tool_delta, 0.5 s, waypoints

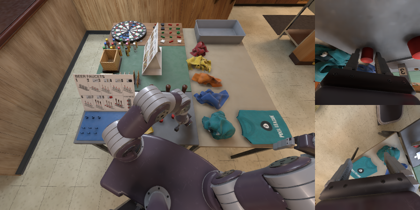R 552 562 96, 0 100 0, -91 0 42, 94. L 229 909 389, 40 86 31, -61 0 79, 46. Base. Head 25 60. Camera 922, 0 87 50, 100 0 0

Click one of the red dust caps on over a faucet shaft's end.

R500500500 L500500500500500500482 B500500500
